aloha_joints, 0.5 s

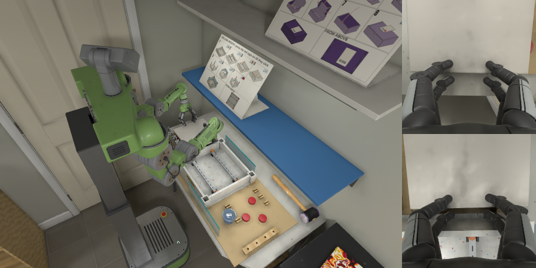R joints -27 13 54 19 47 -91 52, 533 128 63, 0 36 -93, 100 0 -1, 60, tips 18 -38 146, 18 38 147, -18 38 147, -18 -38 146. L joints 31 20 42 25 60 -122 12, 533 379 63, 0 -36 -93, -100 0 0, 60, tips 18 38 147, 18 -38 147, -18 -38 147, -18 38 147. Torso joints 767. Base. Camera -67 -807 1240, 36 61 -70, 86 -51 0
[0.540, 0.345, 0.741, 0.444, 1.048, -2.127, 0.208, 0.47, 0.018, 0.038, 0.147, 0.018, -0.038, 0.147, -0.018, -0.038, 0.147, -0.018, 0.038, 0.147, -0.477, 0.221, 0.943, 0.336, 0.815, -1.596, 0.902, 0.48, 0.018, -0.038, 0.146, 0.018, 0.038, 0.147, -0.018, 0.038, 0.147, -0.018, -0.038, 0.146, 0.767, 0.000, 0.000, 0.000]

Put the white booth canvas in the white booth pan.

[0.523, 0.320, 0.733, 0.483, 1.050, -2.127, 0.226, 0.48, 0.018, 0.038, 0.147, 0.018, -0.038, 0.147, -0.018, -0.038, 0.147, -0.018, 0.038, 0.147, -0.497, 0.258, 0.911, 0.308, 0.794, -1.555, 0.897, 0.48, 0.018, -0.038, 0.146, 0.018, 0.038, 0.147, -0.018, 0.038, 0.146, -0.018, -0.038, 0.147, 0.765, 0.000, 0.000, 0.000]
